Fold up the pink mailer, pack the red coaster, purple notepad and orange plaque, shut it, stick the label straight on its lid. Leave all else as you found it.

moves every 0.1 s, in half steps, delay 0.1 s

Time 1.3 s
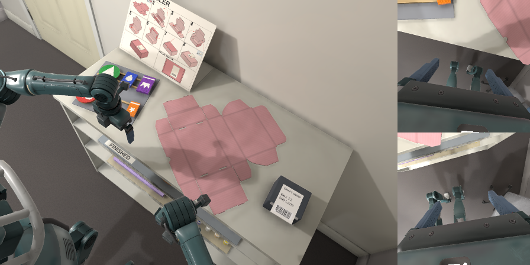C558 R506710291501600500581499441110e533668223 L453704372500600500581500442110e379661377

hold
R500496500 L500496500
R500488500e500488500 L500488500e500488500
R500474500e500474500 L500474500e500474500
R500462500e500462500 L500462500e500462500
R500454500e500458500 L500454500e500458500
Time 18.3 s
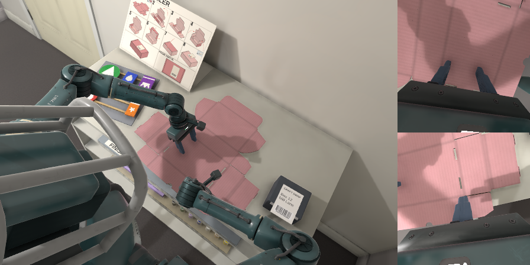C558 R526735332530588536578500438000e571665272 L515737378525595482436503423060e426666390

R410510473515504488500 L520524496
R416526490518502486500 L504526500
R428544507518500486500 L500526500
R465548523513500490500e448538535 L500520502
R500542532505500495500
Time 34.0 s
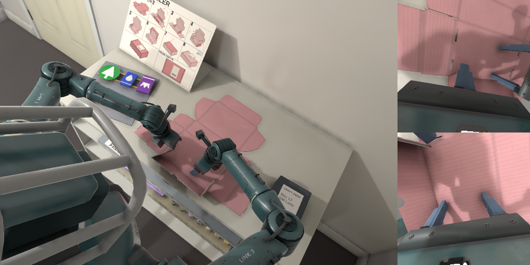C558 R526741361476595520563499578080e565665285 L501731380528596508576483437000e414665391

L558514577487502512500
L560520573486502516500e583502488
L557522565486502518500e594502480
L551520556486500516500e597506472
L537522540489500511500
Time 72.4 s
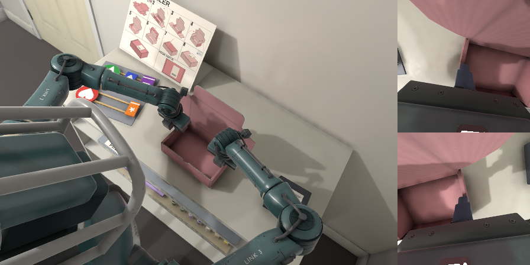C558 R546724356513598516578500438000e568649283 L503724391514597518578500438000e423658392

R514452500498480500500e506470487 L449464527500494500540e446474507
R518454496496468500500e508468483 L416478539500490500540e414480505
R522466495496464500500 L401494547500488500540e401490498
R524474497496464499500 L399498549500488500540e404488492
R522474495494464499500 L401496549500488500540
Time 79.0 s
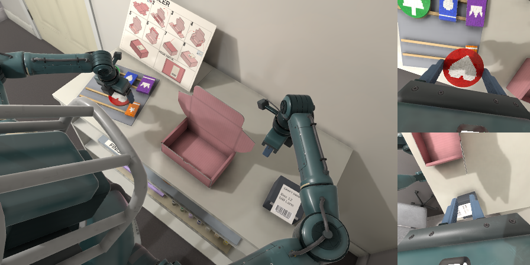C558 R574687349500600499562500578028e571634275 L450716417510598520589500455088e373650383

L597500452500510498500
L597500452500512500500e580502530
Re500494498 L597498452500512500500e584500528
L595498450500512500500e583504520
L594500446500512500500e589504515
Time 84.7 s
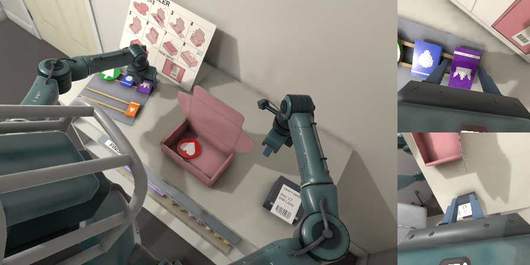C558 R574687349500600499562500578028e571634275 L466739454507597521596499472072e411664392

L498500498500500500478
Le500492502
L500500500
hold
hold
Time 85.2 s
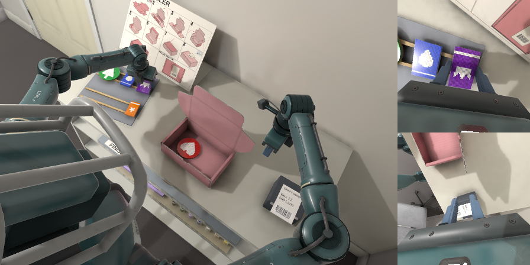C558 R574687349500600500562500578028e571633275 L466738454507597521596499472055e411663392

hold
L500500500500500500494
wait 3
L500496500
L500478500
L500456500
L498448500
L500450500
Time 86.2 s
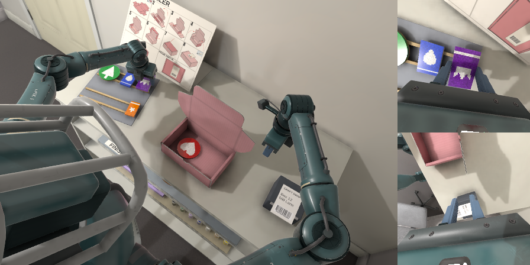C558 R574687349500600499562500578028e571633275 L466731454507597521596499472054e409659392

L500470500
L500490500
hold
hold
L505484475500506500500
L510466450500512500500
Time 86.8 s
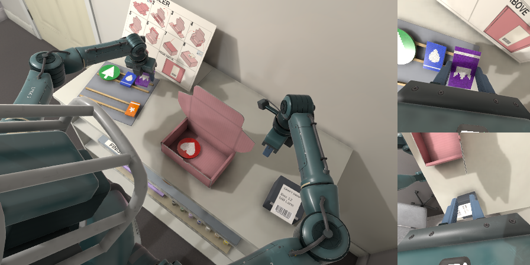C558 R574687349500600499562500578028e571633275 L466727454507597521596499472054e408658393

L511454430500516500500
L516454415498518500500
L520466405498520502500e467478496
L526478398498522502500e477482497
L528492398498522500500e486490498
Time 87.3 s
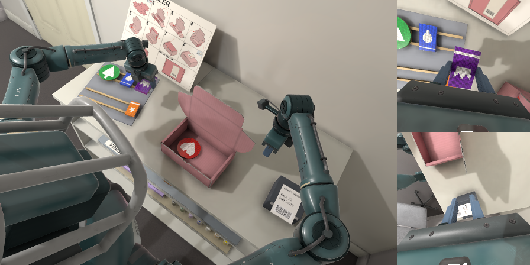C558 R574687349500600499562500578028e571634275 L471716431510597520590500456054e396652392

L529500398498520500500
L538500404500516500500
L549500409500514500500
L562502414498512500500
L571502423498508500500
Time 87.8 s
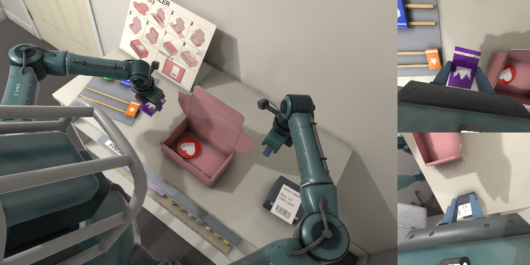C558 R574687349500600499562500578028e571634275 L480715407513597519582500443054e399652392

L580500428500506500500e583500506
L580500433500504500500
L581500435
L581502435500502500500
L581502437
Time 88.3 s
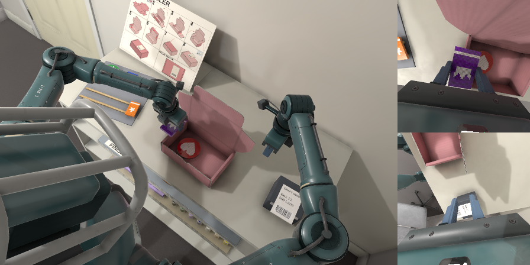C558 R574687349500600499562500578028e571634275 L501716388514598517579500439054e421653393

L585500439e595504474
L585500441e591502468
L585506439e588502463
L575524442
L563540454
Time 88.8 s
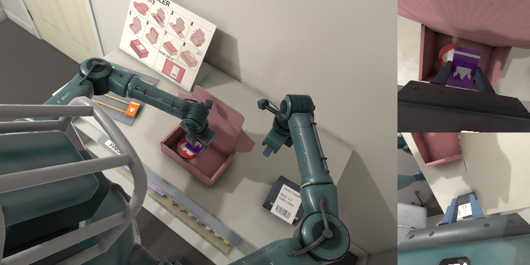C558 R574687349500600499562500578028e571634275 L524717371513598517579500438054e447655385

L537568473
L513588492
L500580502
L500558502
L500540502e503514494
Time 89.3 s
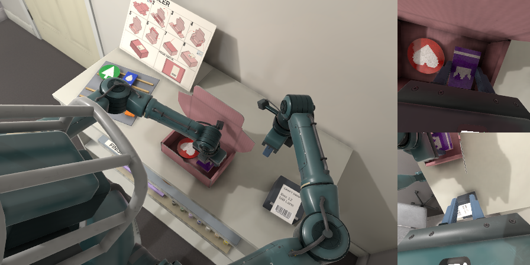C558 R574687349500600499562500578028e571633275 L533735364513598517579500438054e456665377

L500530500500500500510
L498516500
hold
hold
hold
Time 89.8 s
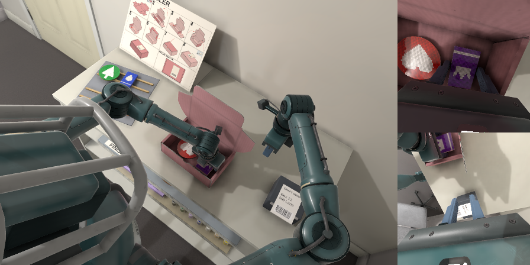C558 R574687349500600500562500578028e571633275 L533741364514598518578500438064e457667376

hold
L498472500
L498438500
L498412498
L492404499500500500496
L472416516e471452528
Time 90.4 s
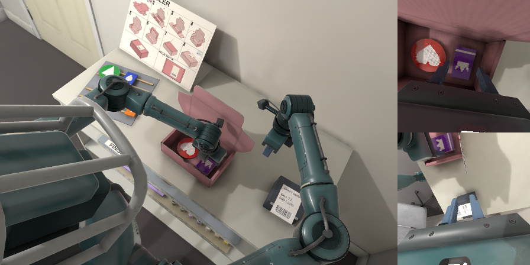C558 R574687349500600499562500578028e571634275 L533727364514597518578500438064e456662378

L448440537e448462537
L430470553e425480542
L421488560e412486541
L419498561
L417498565
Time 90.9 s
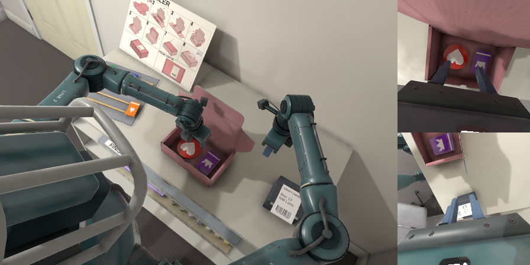C558 R574687349500600499562500578028e571634275 L516716376514597517578500438060e440654388

L417498565500498500500
L417500565500496500500
L420500567500490500500e414492507
L420502568500484500500e420492502
L420508567500480502500e421496498
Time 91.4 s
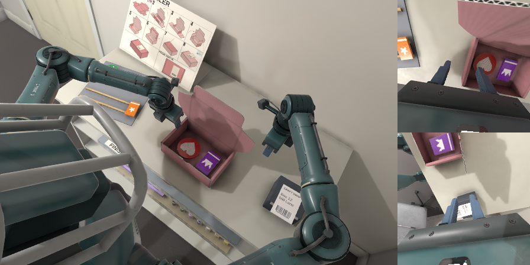C558 R574686349500600500562500578028e571633275 L494715394514597518582499442060e414653393

L417514565498480502500e423502494
L417516561500478500500e430500491
L416526555500478500500e430502487
L414530555500478500500
L418530553500480500500
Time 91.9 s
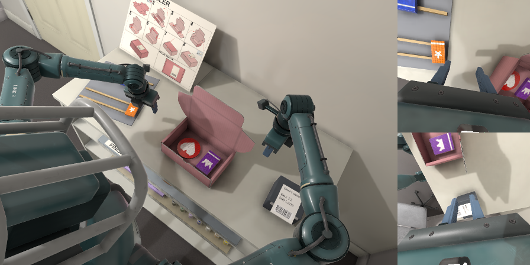C558 R574686349500600500562500578028e571634275 L470720411510598520592499460060e394653391

L427528545500482500500
L440524538500484500500
L466514520
hold
L500498500
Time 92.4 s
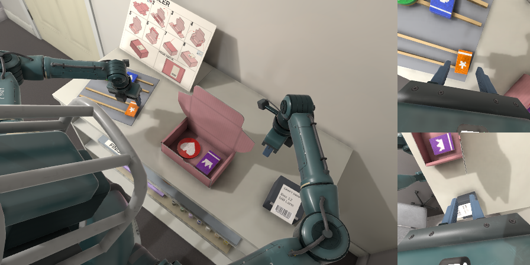C558 R574687349500600499562500578028e571634275 L455726420507598521596499472060e382654387

hold
hold
L500500500500498500500
L502510502
L502528504
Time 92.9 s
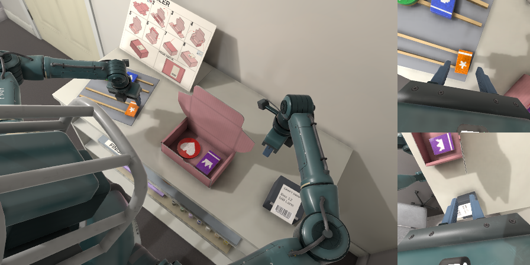C558 R574687349500600499562500578028e571634275 L455726420507598521596499472060e382654387

L502540504
L502544504
L502540504
L500538502
L500526500
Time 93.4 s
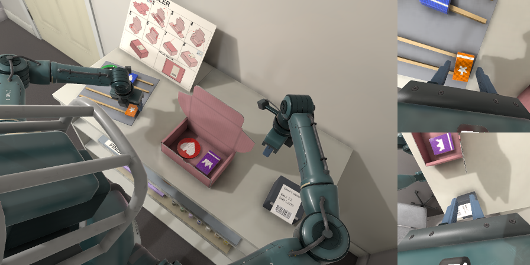C558 R574687349500600499562500578028e571634275 L456736421507598521596499472060e385658388

hold
L500502500
L500500500500500500475
hold
hold
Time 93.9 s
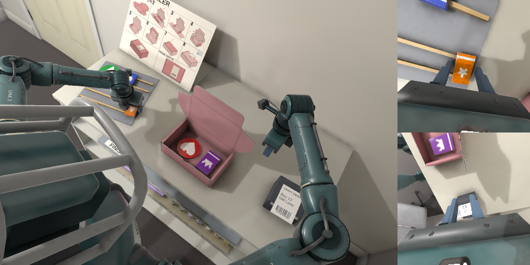C558 R574687349500600499562500578028e571634275 L456739421507598521596499472050e385659388

hold
hold
hold
L500500500500500500494
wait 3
L500496500
L498478500e496486500
L498456500e490478499
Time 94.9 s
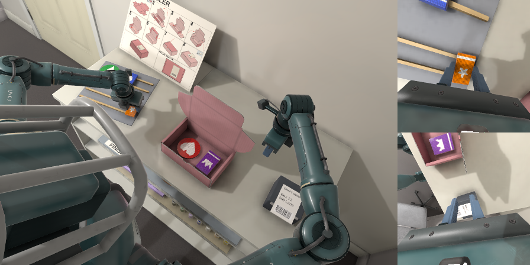C558 R574687349500600499562500578028e571634275 L456738421507598521596499472039e385659388

L500446500e490476499
L500450500e494486499
L500470500e496494499
Le500498500
L500500500
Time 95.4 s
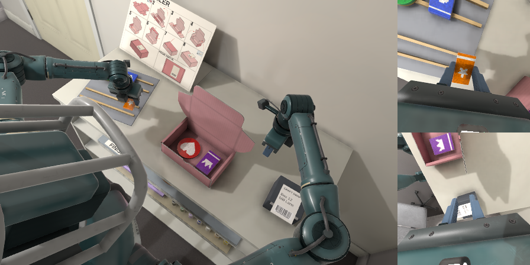C558 R574687349500600500562500578028e571633275 L456727421507598521596499473039e383654387

hold
L504496498
L519482488500506500500
L537464477500512500500
L558452465500518500500
L573454453500520502500
